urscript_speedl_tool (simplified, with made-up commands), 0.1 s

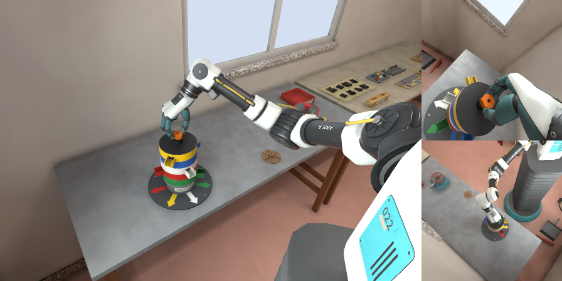R -96 539 704, 0 100 0, -87 0 -49, 22, tips 15 26 124, 24 66 125, 6 60 125, -10 43 56, -22 42 51. Base. Camera 790, 2 63 78, 100 -3 0

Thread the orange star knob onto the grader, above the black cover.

speedl(in_tool([0.001, 0.000, 0.030, 0.00, 0.01, -0.09]), a=5)
rq_move(236)
set_thumb([0.000, 0.000, 0.000])
set_index([0.000, 0.000, 0.000])
set_middle([0.000, 0.000, 0.000])
set_ring([0.000, 0.000, 0.000])
set_little([0.000, 0.000, 0.000])
set_base([0.000, 0.000, 0.00])
